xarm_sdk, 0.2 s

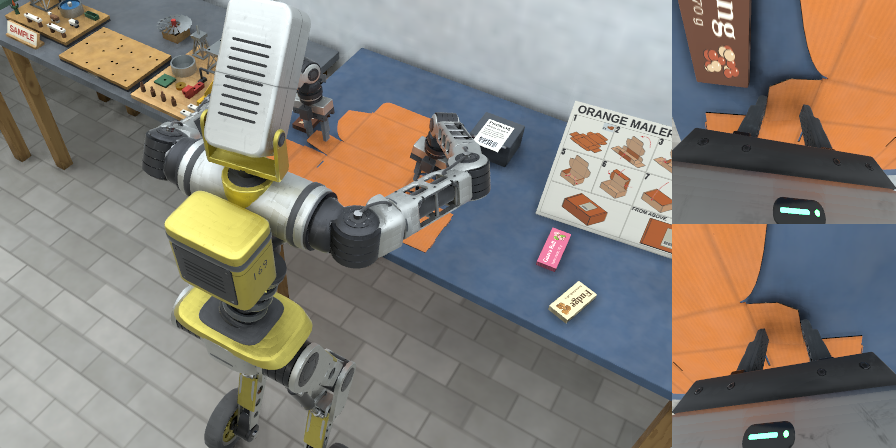R 559 -154 36, 1 14 -99, -6 -99 -14, 47. L 579 197 35, -1 -14 -99, -5 -99 14, 47. Base. Camera -628 -593 1285, 56 34 -75, 51 -86 -1
right.set_servo_cartesian([558.7, -153.7, 35.6, -171.8, 0.1, -3.5])
right.set_gripper_position(362)
left.set_servo_cartesian([578.6, 196.9, 35.5, 171.8, -0.1, -3.1])
left.set_gripper_position(362)
base.move(0.0, 0.0, 0.0)

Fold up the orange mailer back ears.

right.set_servo_cartesian([559.3, -143.3, 54.4, -167.6, 0.1, -3.0])
right.set_gripper_position(355)
left.set_servo_cartesian([578.6, 185.7, 54.3, 167.5, 0.0, -3.1])
left.set_gripper_position(355)
